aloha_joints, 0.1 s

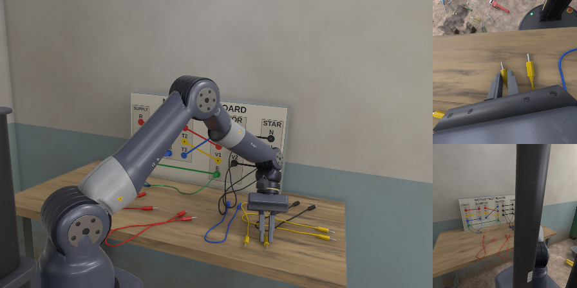R joints 33 54 65 -22 82 139, 419 -331 17, -48 -13 -86, -28 96 1, 13. Torso joints 392. Base. Camera -459 -458 503, 92 30 -25, 32 -94 5
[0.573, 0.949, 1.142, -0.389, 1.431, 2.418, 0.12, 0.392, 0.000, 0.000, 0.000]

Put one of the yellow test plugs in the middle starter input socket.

[0.573, 0.949, 1.142, -0.389, 1.431, 2.418, 0.00, 0.392, 0.000, 0.000, 0.000]
